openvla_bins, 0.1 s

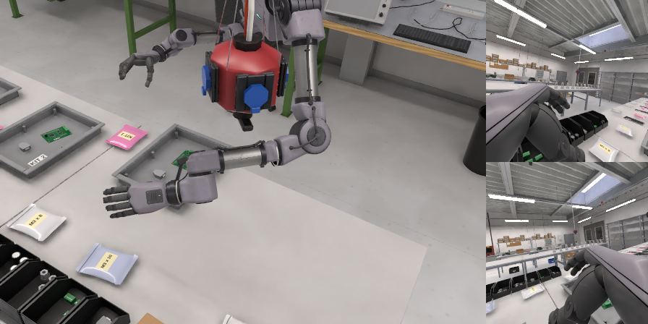R -392 -302 1680, -19 95 -26, -88 -29 -39, 74, tips 15 2 125, 25 91 126, 5 91 125, -15 92 122, -37 91 108. L -318 86 1216, -74 15 65, 66 -4 75, 74, tips 15 -2 124, 25 -91 125, 5 -92 125, -15 -92 122, -37 -91 108. Base. Camera 1135, 6 -77 -64

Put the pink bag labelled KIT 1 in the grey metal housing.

128 132 131 128 128 128 197 128 128 128 128 128 128 128 128 128 128 128 128 128 128 128 128 132 131 128 128 128 197 128 128 128 128 128 128 128 128 128 128 128 128 128 128 128 128 128 128
